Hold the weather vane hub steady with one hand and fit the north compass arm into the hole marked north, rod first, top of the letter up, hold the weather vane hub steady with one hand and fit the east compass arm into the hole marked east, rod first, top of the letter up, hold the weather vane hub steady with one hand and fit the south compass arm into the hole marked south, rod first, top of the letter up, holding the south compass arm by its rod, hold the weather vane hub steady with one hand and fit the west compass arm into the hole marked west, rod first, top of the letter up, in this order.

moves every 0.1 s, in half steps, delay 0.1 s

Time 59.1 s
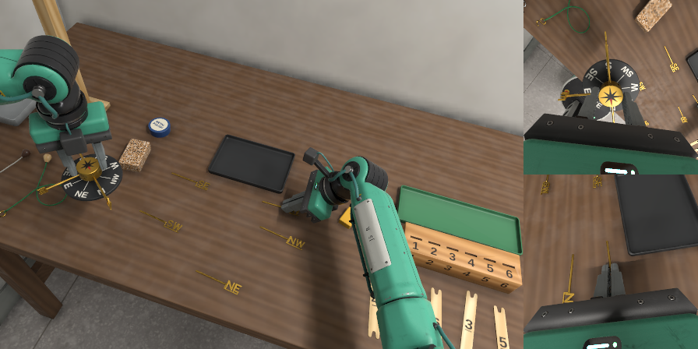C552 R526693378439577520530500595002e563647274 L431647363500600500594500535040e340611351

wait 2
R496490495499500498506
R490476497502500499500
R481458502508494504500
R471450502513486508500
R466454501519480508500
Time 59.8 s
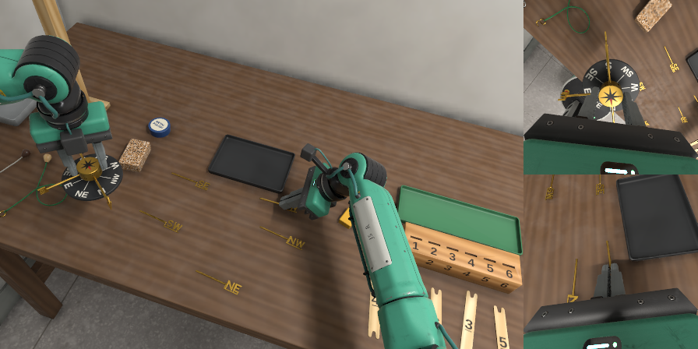C552 R523687379438575520527497596003e564646274 L431647363500600500594500535040e340611351

R464460502524476509500
R461462502527476512500
R458462501527476512500
R454462502528478511500
R451462502528480511500
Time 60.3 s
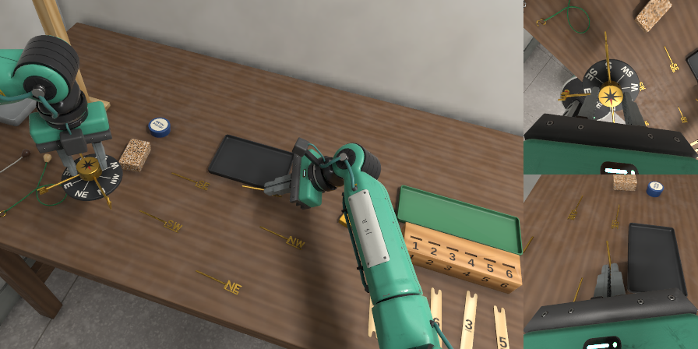C552 R512676380427564522507474596003e561648275 L431647363500600500594500535040e340611351

R448464502530480510500
R447464503530480510500
R444464502531482511500
R444466500531482511500
R443468498531482511500e464518509
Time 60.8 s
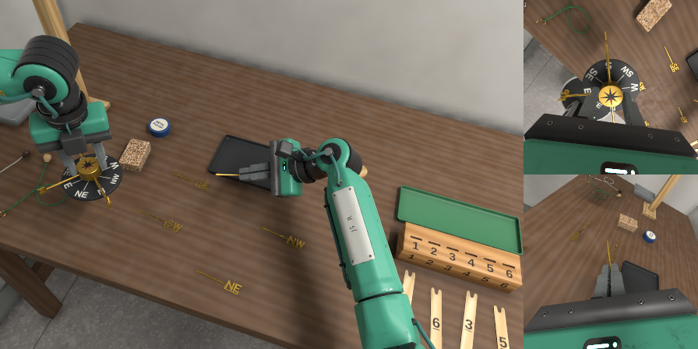C552 R497667381417550525493447585003e555652277 L430647363500600500594500535040e340611351

R442466499533484510500e462520509
R442468499533486510500
R442468499533488510500
R440470498533488510500
R444472495534488509500
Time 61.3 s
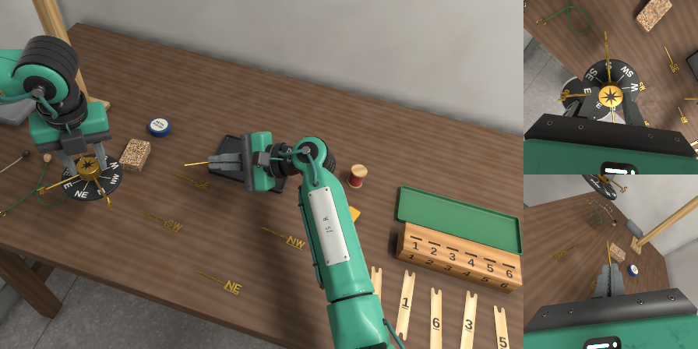C552 R481659382410534526488423562003e546658278 L430647363500600500594500535040e340611351

R445472494534490509500
R444474492534490509500
R447476490534492509500
R450476490536494511500
R452480489536494511500
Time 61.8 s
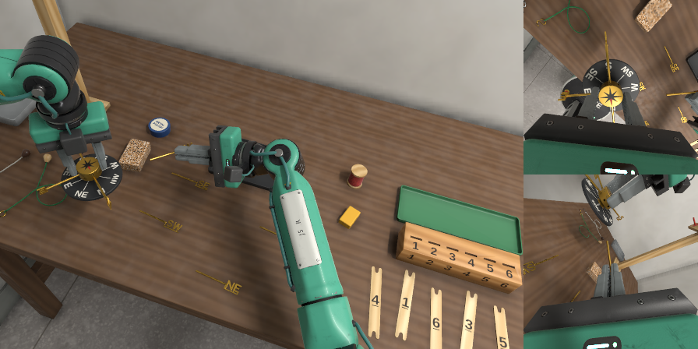C552 R465652381405519526490406532003e536663278 L430647363500600500594500535040e340611351

R453482488534494509500
R454484482532496509500
R457486480526498508500
R465490481514498505500
R478494484
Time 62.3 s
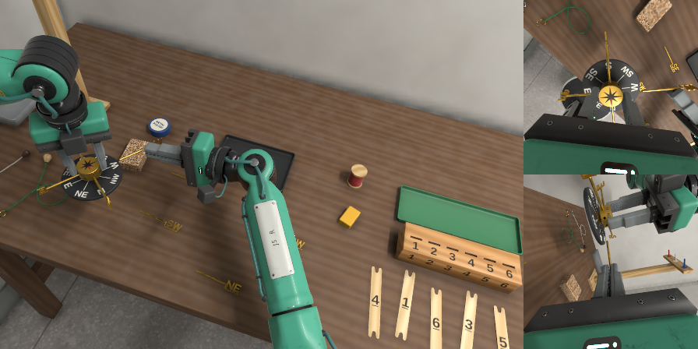C552 R452648378403504526497400504003e527668276 L430647363500600500594500535040e340611351

hold
R499498496
hold
hold
R497496492503502500500
R492494489503504500500
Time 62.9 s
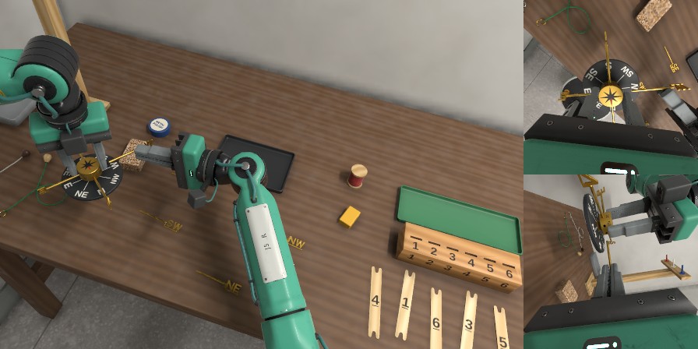C552 R450648377403504526497400504003e526668275 L430647363500600500594500535040e340611351

R490496487
R492496489
R493498490e488504497
R494498492
R497498492
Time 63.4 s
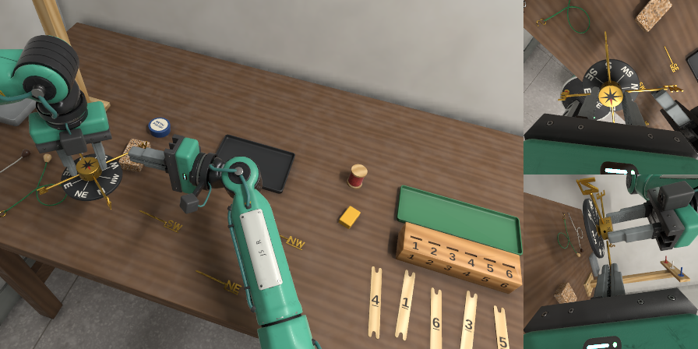C552 R447648375404504527497400503003e524670273 L430647363500600500594500535040e340611351

R497498492
R497498492
R497496492
hold
R500498497
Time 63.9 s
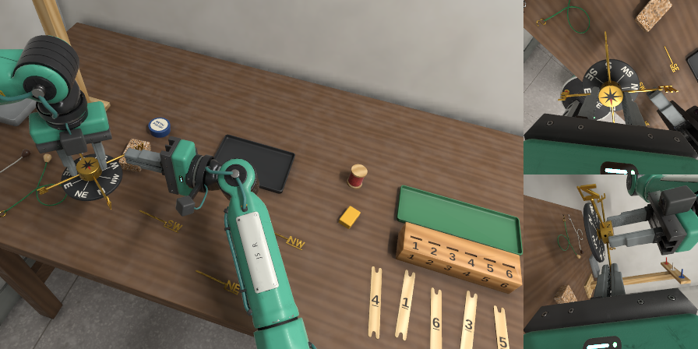C552 R446648374404504527497400503003e524670272 L430647363500600500594500535040e340611351

hold
hold
R498496494
R494496492500500503500
R490498490
R490498490
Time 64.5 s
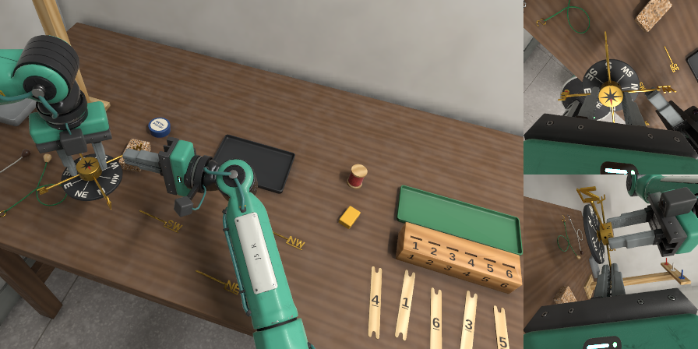C552 R445648373404503527498400503003e523671272 L430647363499600500594500535040e340611351

R493496490
hold
hold
R500498497500498500500
R506498501
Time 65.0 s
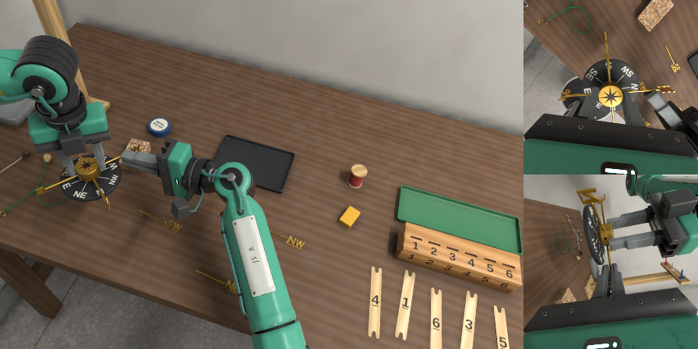C552 R445648373404503528498400503003e523671272 L430647363499600500594501535040e340611351

hold
hold
R503496498
hold
hold
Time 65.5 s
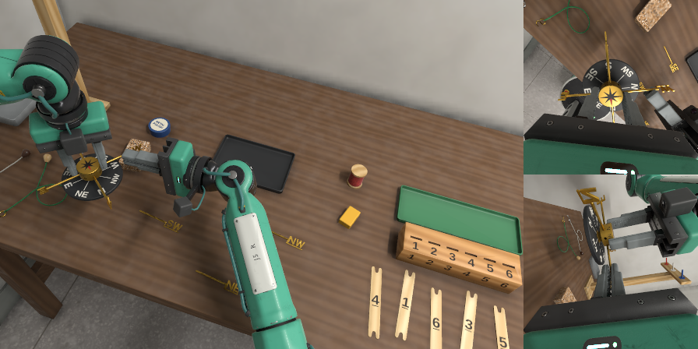C552 R445648373404503527498400503003e524671272 L431647363500600501594500535040e340611351

R502500496
R501502494
hold
R499496496
R498494497
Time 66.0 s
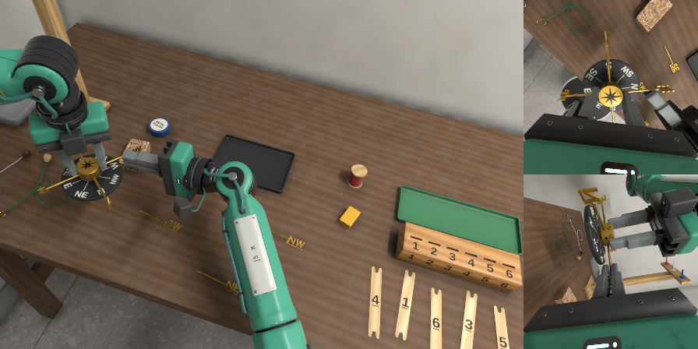C552 R445648373404503527498400503003e524671272 L430647363500600500594500535040e340611351

R499494496
hold
R501496494
R501496492
R501498492
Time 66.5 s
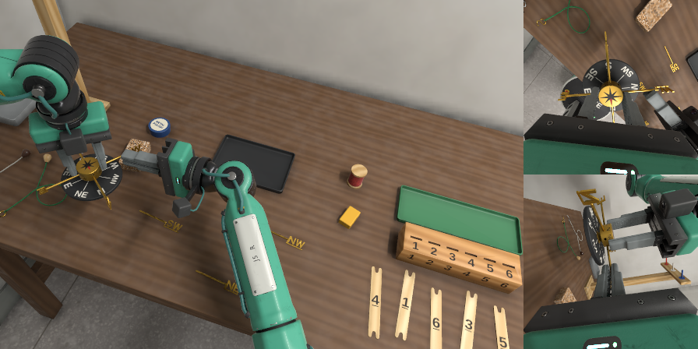C552 R445648373404503528498400503003e524671271 L430647363500600500594500535040e340611351

R500500493
R498500494
R496500495
R495500496
R495498496
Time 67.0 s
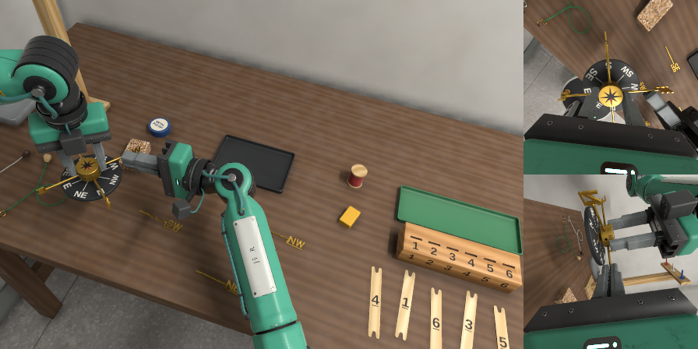C552 R445648372404503528498400503003e523671271 L430647363499600500594501535040e340611351

R498496497
hold
R501496494
hold
hold
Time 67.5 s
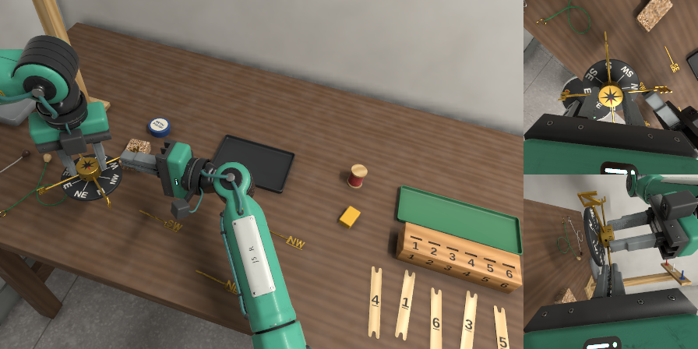C552 R445648372404503528498400503003e524671271 L430647363499600500594500535040e340611351

hold
hold
R500498497500500500511
R500496497
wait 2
R504498495
R512496489
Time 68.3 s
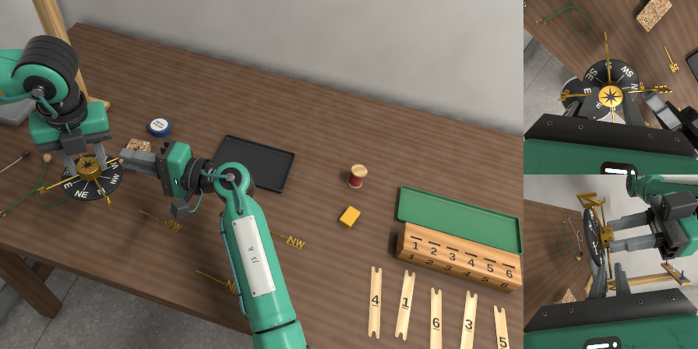C552 R444648372404503528498400503014e524671271 L430647363500600500594500535040e340611351

R522496483
R544498485
R566498490
R574498499494498499500
R569498505486498495500
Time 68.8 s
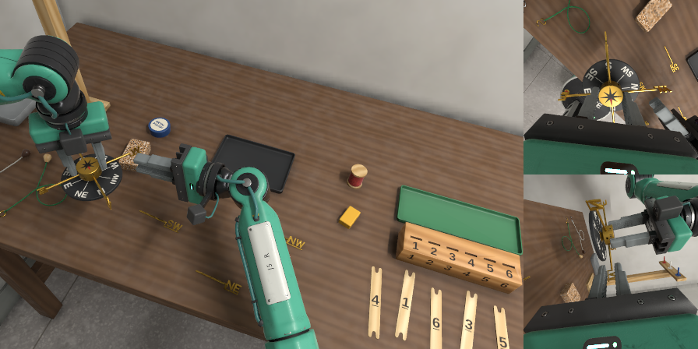C552 R456648370404503528498400504014e532671268 L430647363500600500594500535040e340611351

R550500507477500493500
R538500507468500491536
R535500506466502491500
R538498507467502490500
R542496509466502488500
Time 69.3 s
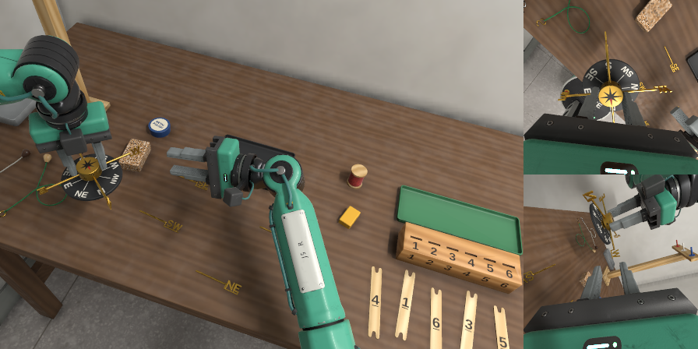C552 R469648372405517525491405530050e543664272 L430647363500600500594500535040e340611351

R543494510466504488500
R541496511466506488500
R541494511466506488500
R543494510469508489500e521466524
R543492510469508489500e518466524
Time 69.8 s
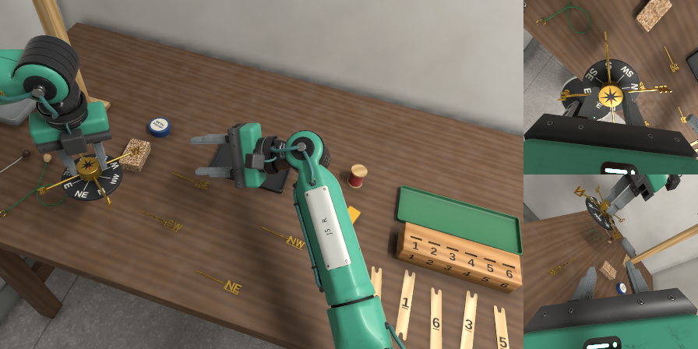C552 R480647376408534520484422560050e552654278 L430647363500600500594500535040e340611351

R542492513468510487500 L508494497500508500500
R542492513468512487500 L518498497500516500500
R541492511468512487500 L543506497500524500500
R540492510470512487500 L569512498500530500500
R540494510470512487500 L586518497500530500500
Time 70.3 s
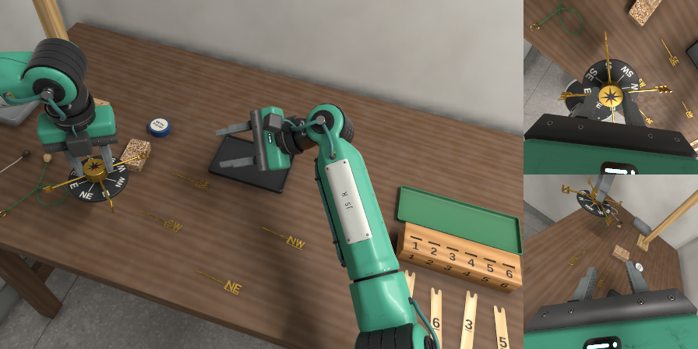C552 R491646380415550516484447583050e557643284 L437649363500600500598500521040e349613355

R537494509469514486500 L593522497502528499500
R532492509471516485500 L592526498502526499500
R529492505474516485500 L592530498500524500500
R526494505474516485500 L590532497500522500500
R524496505474518485500 L589536498502522499500
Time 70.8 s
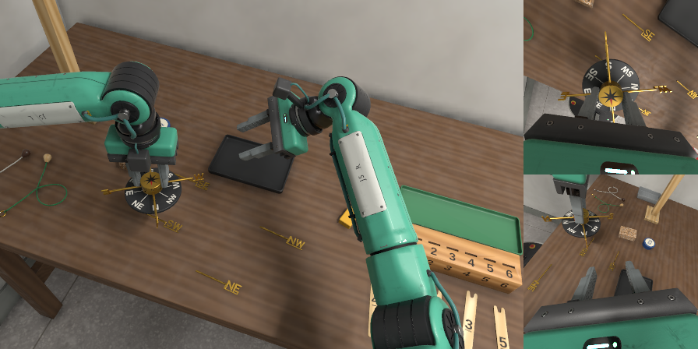C552 R500645383424564511492474596050e560633289 L462658363499600500600501495040e373619361

R518496501474518485500 L584542499502524499500
R513496500475518484500 L579548498499524498500
R507498500479516486500 L567554499500522500500
R504498499486512491500 L554554499502520499500
R502498496494506495500 L536550498502514499500
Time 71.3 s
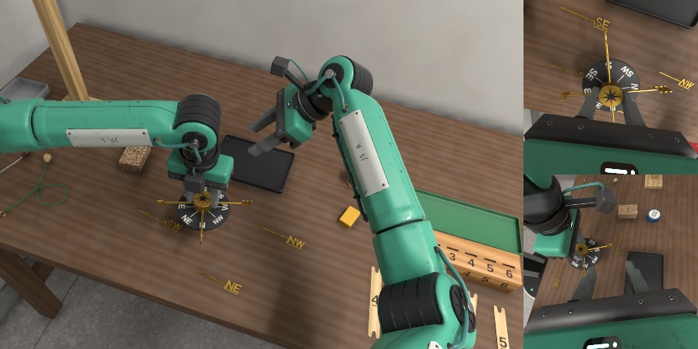C552 R505645384435575506506498600050e560626293 L484673363499600500596501473040e392624360

R499496496499502498500 L518544497500506500500
L509536498
L502530499
R499498498 L499524498
L499516498
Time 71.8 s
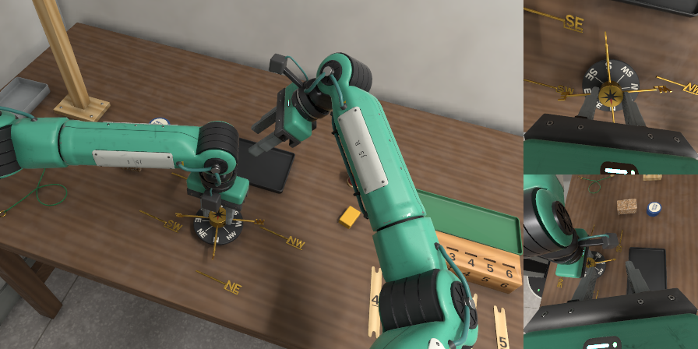C552 R505644384436576505508500600050e561626293 L488686363499600500595501469040e395629357

L499508498
L498502497
L498498497
hold
L499498498500502500500
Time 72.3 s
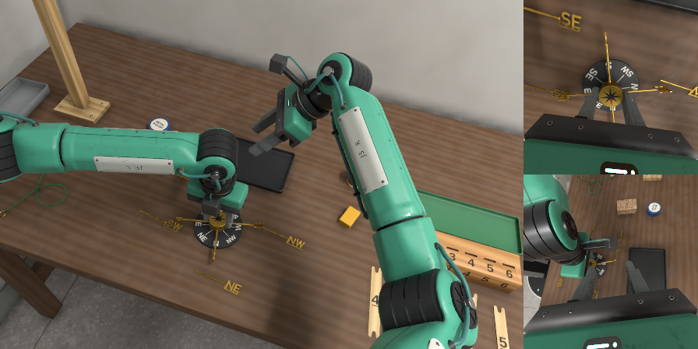C552 R505644384436576505508500600050e561626293 L488688363500600500595500469040e395630357

hold
hold
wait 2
R496498498
hold
hold
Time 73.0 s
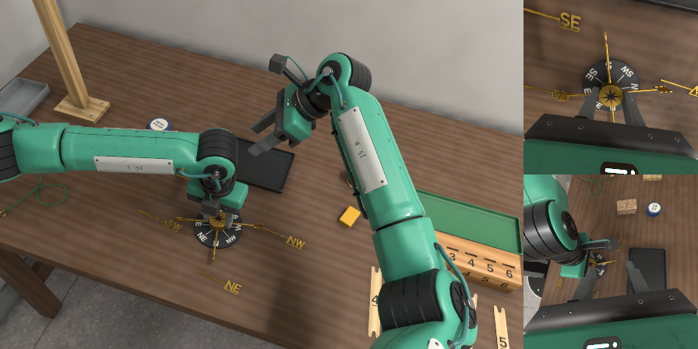C552 R504645384436576505508500600050e560626293 L488688363500600500595500468040e395630357

hold
L499494498
hold
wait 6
L499498498500500500518
hold
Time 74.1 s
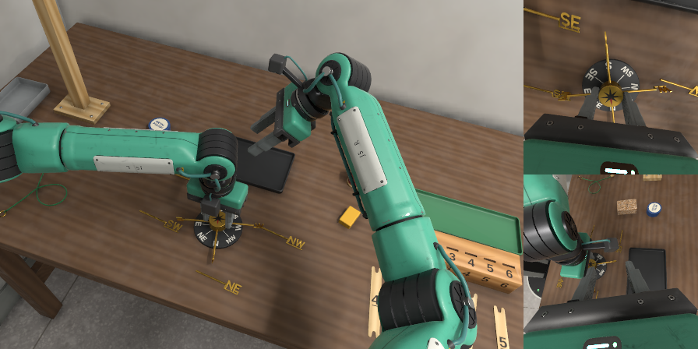C552 R504645384436576505508500600050e560626293 L488688363500600500595500468048e395630357

hold
hold
L499498498
L499490498
L499478496
L495460494
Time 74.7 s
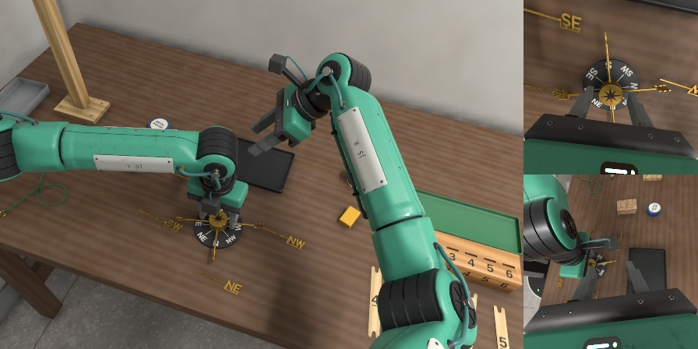C552 R505645384436576505508500600050e560626293 L488686363500600500595500468058e395629357

L490444490
L480434480
L470428467
L465426464
L466428465
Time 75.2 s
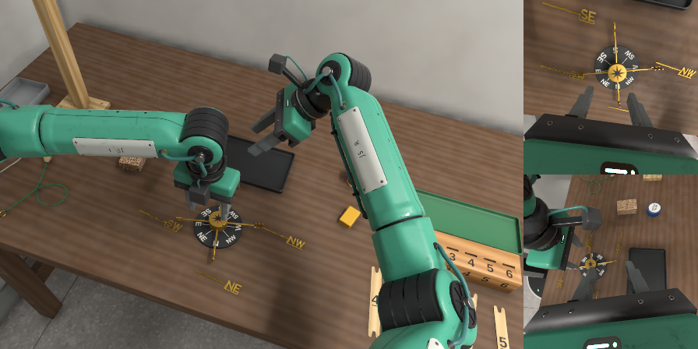C552 R504645384435576505508500600050e560626293 L482668357500600500595500468058e389623360

R499498498 L471442472
L480456480
L489478488
hold
hold
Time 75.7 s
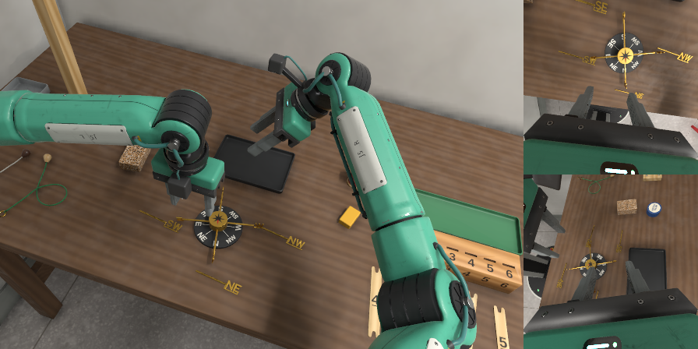C552 R504645384436576505508500600050e560626293 L477659353500600500595500468058e386619362

L500498497
hold
hold
hold
hold
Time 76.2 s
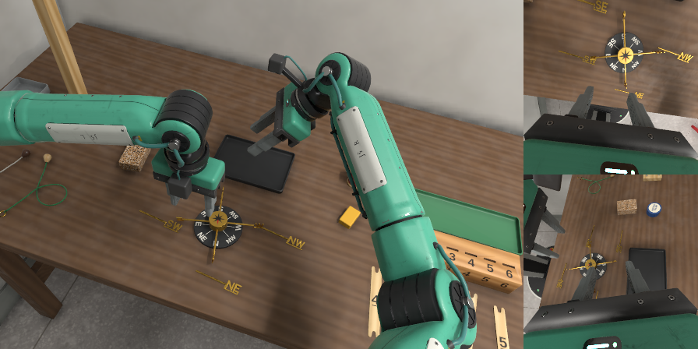C552 R504645384436576505508500600050e560626293 L478659352500600500595500468058e386619362

hold
hold
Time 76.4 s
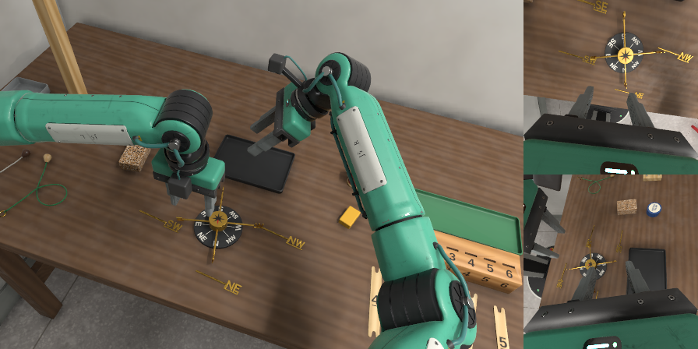C552 R504645384436576505508500600050e560626293 L478659352500600500595500468058e386619362

L499498498
done
